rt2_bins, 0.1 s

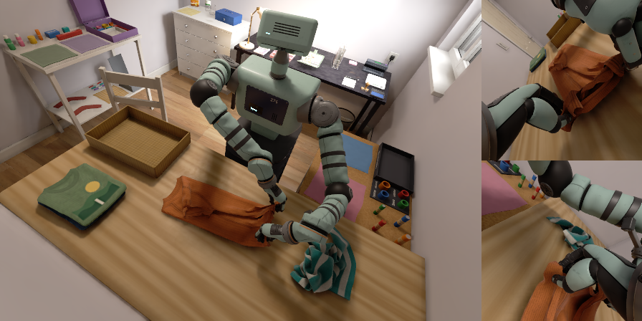R 394 221 66, 0 0 -100, 18 98 0, 3, tips 14 34 103, 18 49 105, 4 49 105. L 530 251 72, 2 0 -100, -23 97 0, 2, tips 14 -34 102, 17 -49 105, 4 -48 104. Base. Camera 873 245 794, -62 -24 -75, -49 86 12

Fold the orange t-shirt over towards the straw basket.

0 129 127 129 128 128 128 255 128 128 128 128 128 128 128 128 128 129 127 129 127 126 128 255 128 128 128 128 128 128 128 128 128 128 128 128
